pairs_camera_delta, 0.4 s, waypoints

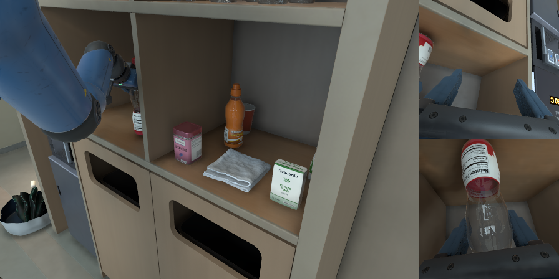R -225 -158 947, 26 26 93, -94 -17 31, 67. L -460 -128 923, 23 28 93, -95 -15 28, 94. Camera 445, 1 -89 -45

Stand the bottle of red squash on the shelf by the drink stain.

R: position x=+3 y=+0 z=+3 rotation rx=+0.1 ry=+0.2 rz=+0.0 grip=-9 | L: position x=+0 y=+0 z=-1 rotation rx=+0.1 ry=+0.0 rz=+0.0
